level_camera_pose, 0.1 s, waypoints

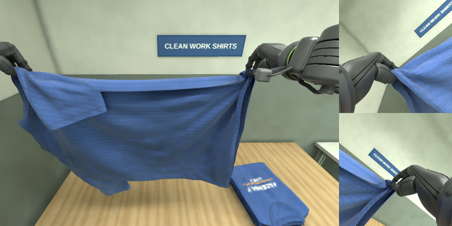R 209 108 399, 0 76 65, 0 -65 76, 0, tips 16 44 100, 19 55 107, 3 45 102, -10 44 102, -24 45 92. L -356 108 395, -1 81 58, 1 58 -81, 0, tips 13 -37 104, 19 -44 106, 3 -41 105, -10 -39 102, -23 -39 92. Base. Head 0 29. Camera 829, 0 48 88, 100 0 0
R552527350500576565500435576000t500500500i500500500m500500500r500500500l500500500 L411527349499581558501558419000t500500500i500500500m500500500r500500500l500500500 B500500500 E500500

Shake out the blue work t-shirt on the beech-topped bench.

R552501360499577564499436577000t503526480i496470486m501496497l500501500 L411501359500582557501557418000t507461472i495528484m502513492 E502505
